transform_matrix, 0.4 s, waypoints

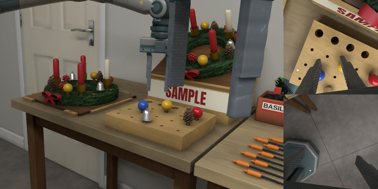R 456 -394 269, 0 0 -100, 0 -100 0, 128. L 670 172 121, -1 0 -100, 91 -43 -1, 47. Base. Camera 244 -697 358, 38 89 -26, 92 -38 4
right matrix: 1.000 0.000 -0.002 0.456 0.000 -1.000 0.001 -0.394 -0.002 -0.001 -1.000 0.269; gripper: 0.128
left matrix: 0.425 0.905 -0.007 0.670 0.905 -0.425 -0.001 0.172 -0.004 -0.006 -1.000 0.121; gripper: 0.047
base: 0.000 0.000 0.000

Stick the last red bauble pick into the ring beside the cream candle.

right matrix: 1.000 0.000 -0.002 0.456 0.000 -1.000 0.002 -0.394 -0.002 -0.002 -1.000 0.269
left matrix: 0.552 0.834 -0.002 0.744 0.834 -0.552 -0.005 0.031 -0.005 0.001 -1.000 0.107
